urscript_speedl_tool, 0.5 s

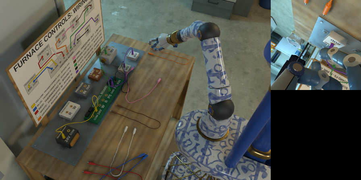R 116 1110 1290, -62 64 45, -52 10 -85, 24, tips 0 28 102, 13 7 147, -14 8 146. Base. Camera 2071, 1 77 63, 100 -1 0

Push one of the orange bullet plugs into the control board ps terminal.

speedl(in_tool([0.069, -0.047, -0.004, -0.15, -0.06, -1.62]), a=5)
rq_move(213)
set_thumb([0.000, 0.000, 0.000])
set_index([0.000, 0.000, 0.000])
set_middle([0.000, 0.000, 0.000])
set_base([0.000, 0.000, 0.000])
